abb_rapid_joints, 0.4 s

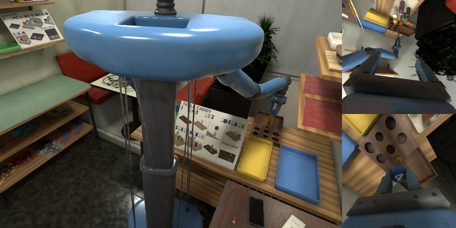R joints 48 47 46 0 -94 2, 490 -665 173, 0 0 -100, 76 65 0, 38. L joints -14 31 109 60 -106 -41, 509 -84 438, -3 -85 -53, 100 -4 0, 94. Torso joints 846. Base. Camera -761 -139 915, 82 12 -56, 16 -99 2
T_ROB_R: MoveAbsJ [47.5,47.3,46.3,-0.2,-93.7,2.2], vmax, fine, tool0;
T_ROB_R: g_MoveTo 37.9;
T_ROB_L: MoveAbsJ [-14.4,30.8,108.7,59.9,-106.5,-41.4], vmax, fine, tool0;
T_ROB_L: g_MoveTo 94.0;
Set_torso [845.7];
Set_base [0.0,0.0,0.0];

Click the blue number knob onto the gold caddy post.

T_ROB_R: MoveAbsJ [47.6,48.3,42.2,-0.1,-90.8,2.2], vmax, fine, tool0;
T_ROB_R: g_MoveTo 0.0;
T_ROB_L: MoveAbsJ [-14.7,31.2,108.0,59.5,-106.3,-41.6], vmax, fine, tool0;
Set_base [-0.1,0.1,0.0];
